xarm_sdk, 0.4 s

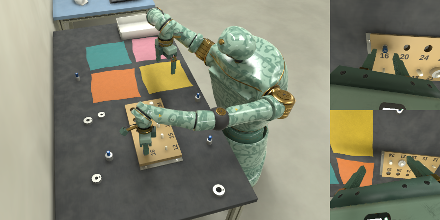R 421 -220 234, 0 0 -100, 0 100 0, 110. L 694 28 75, 0 0 -100, -49 -87 0, 45. Base. Camera 1055 689 1078, -40 -57 -72, -82 57 0
right.set_servo_cartesian([421.4, -220.3, 234.1, 180.0, -0.1, -180.0])
right.set_gripper_position(850)
left.set_servo_cartesian([694.1, 28.4, 75.1, -179.9, 0.1, -29.4])
left.set_gripper_position(344)
base.move(0.0, 0.0, 0.0)

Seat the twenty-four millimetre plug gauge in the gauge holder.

right.set_servo_cartesian([421.1, -219.9, 234.3, 180.0, 0.0, -180.0])
left.set_servo_cartesian([641.2, 46.4, 95.3, -180.4, -1.8, -30.3])
